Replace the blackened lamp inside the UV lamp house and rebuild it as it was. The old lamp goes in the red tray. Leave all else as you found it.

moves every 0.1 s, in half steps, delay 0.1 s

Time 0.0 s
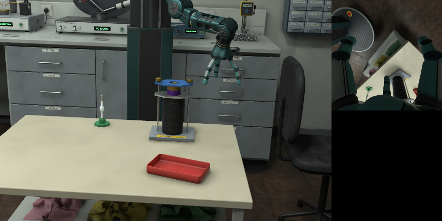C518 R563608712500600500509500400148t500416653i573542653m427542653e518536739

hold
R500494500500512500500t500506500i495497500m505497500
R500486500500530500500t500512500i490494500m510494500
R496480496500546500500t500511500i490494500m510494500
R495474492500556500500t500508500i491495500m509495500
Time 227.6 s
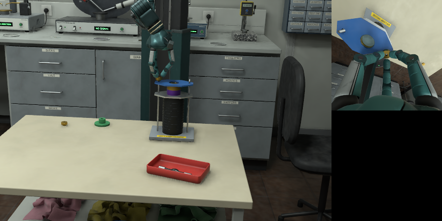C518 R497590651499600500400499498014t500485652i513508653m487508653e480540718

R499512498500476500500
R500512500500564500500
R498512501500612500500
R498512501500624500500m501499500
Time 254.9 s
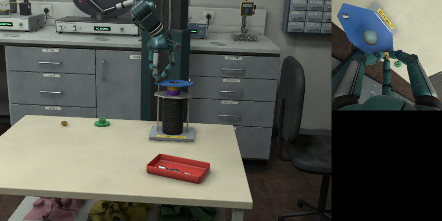C518 R497591650499600500401499487014t500485652i513507653m486508653e480537714

R501512502500624500500
R501512502499626498500
R501510502497626499500m501499500
R500506500498608501500
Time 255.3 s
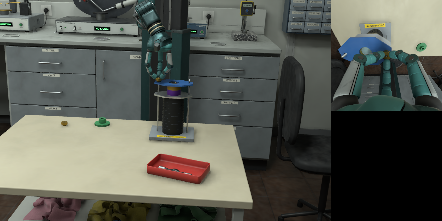C518 R497591651500600501426499567014t500485652i513508653m486508652e482545727

R502498499498526501500i501500500
R502492499498438501500
R499492498500392500500
R498494497499380498500
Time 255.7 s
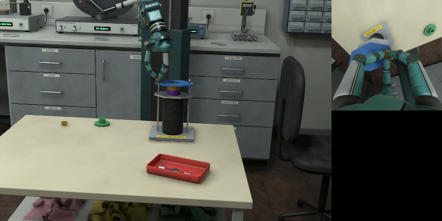C518 R497591651499600501442499582014t500485652i514508653m487507652e483547729

R499496498499378498500m499500500
R499500498499380498500i499500500
R501508497500380500500
R501514497500396500500
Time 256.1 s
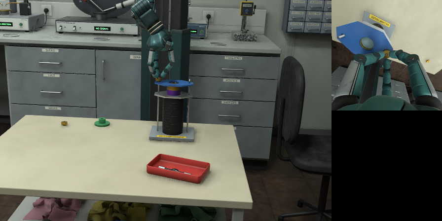C518 R497590651499600500400499509014t500485652i514508653m487507652e480540718

R502514499500476500500
R498512501500564500500
R499512503500612500500
R499512503500624500500
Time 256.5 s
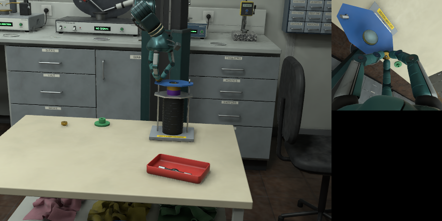C518 R497591650499600500401499487014t500485652i513507652m486508652e480537714

R501512502499624498500
R501510502499624498500m500500501
R502508499498624501500
R501506497498616501500t500501500
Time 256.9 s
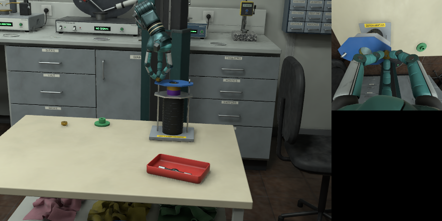C518 R497591651500600501426499567014t500484652i513508653m487508652e482545727

R499506498497576499500
hold
hold
R502506499498502501500
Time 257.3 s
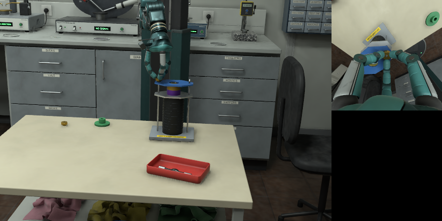C518 R497591651500600501471500596015t500485652i514508653m486508653e485548731

Rm501499500
hold
R501504497500496500500t500497500i502501499m499501500
R499498498500464500500t500490500i507504499m493504500
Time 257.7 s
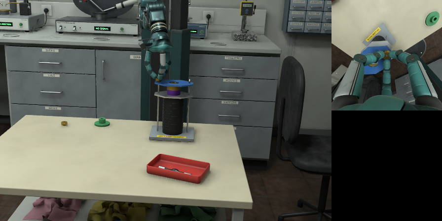C518 R497591651500600500472500596014t500485652i514508653m486508653e485548731

R499492498500428500500t500486500i511506499m489506499
R499490498499408498500t500490500i508505500m491505500
R499492498499402498500t500497500i504502501m496502500
R500498500499402498500t500501500
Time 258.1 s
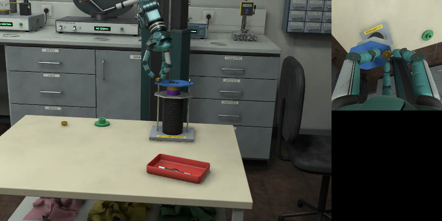C518 R497590651499600501434499575036t500472652i522513652m478513652e483546728

R499500498499402498500t500502500
R499500498500404500500
R501500497500404500500
R501502497500404500500
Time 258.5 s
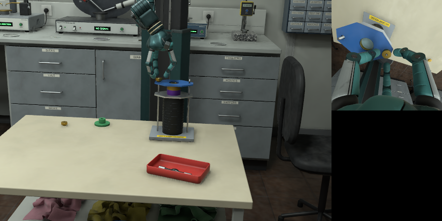C518 R497590651500600500401500514037t500474652i523513653m477513652e480541719

R499504498500410500500
R500508500500442500500
R501512502
R500514500500496500500
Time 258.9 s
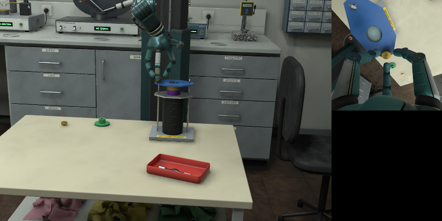C518 R497591650500600500410500456036t500474652i523513653m477513652e481533709

R500512500
hold
R500504500
hold
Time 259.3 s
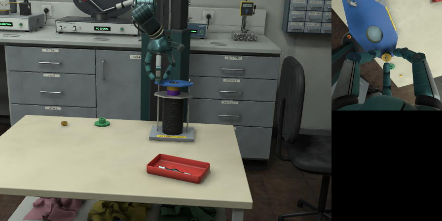C518 R497593650500600500411500454036t500474652i523513653m477513652e481533709

hold
Rt500503500i497498500m502499500
R501502502t500505500i495497500m504498500
Rt500505500m504498500
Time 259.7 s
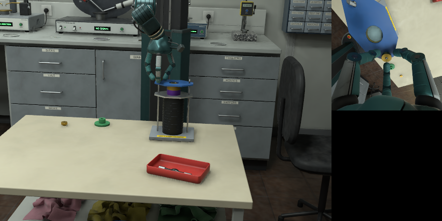C518 R497594650500600500411500454034t500475652i522513653m478513652e481533709

R500502500t500505500i495497500m504498500
Rt500505500i495497500m504498500
Rt500505500i495497500m504498500
Rt500500499i500500499m504497500
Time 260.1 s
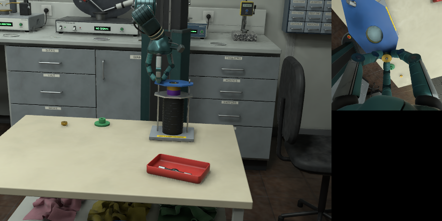C518 R497594650500600500411500454022t500481653i517510653m482510653e481533709

Rt500502499i497498498m502499499
Rt500511495i485491492m513493493
Rt500519491i476486486m521488487
R500500500500506500500t500519490i476486485m522488486
R498498501500534500500t500518491i477487486
R498498501500562500500i478487486
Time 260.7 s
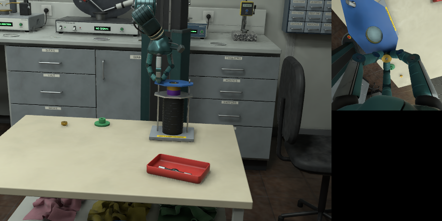C518 R497594650500600500410500456018t500483652i515509652m484509652e481533709

R499498503500578500500t500520489i475485483m524486484
R501498502500582500500t500523488i473484481m526485482
R501498502500582500500t500526485i470483478m529483479
R503498501500582500500m528484480
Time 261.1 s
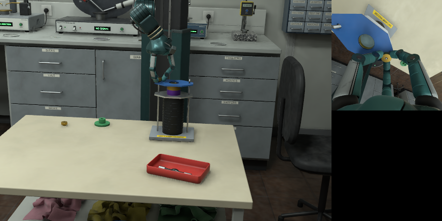C518 R497594651500600500400500504018t500482652i514508652m485509652e480540717

R502498499498582501500t500526485i471483479
R499500498498584501500i469482477
R496500500498584501500
R497500504500582500500t500522487i469482477m530483478
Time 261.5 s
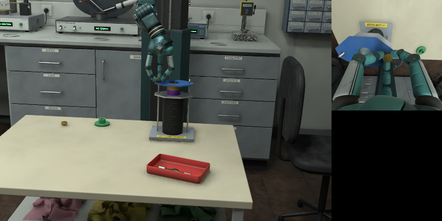C518 R497594650499600500419500559017t500485651i515509652m484509652e482545726

R501500506500584500500
R502500503498578501500t500524486i472483479
R502502499498550501500
R498502501501522502500i469481477m527484480
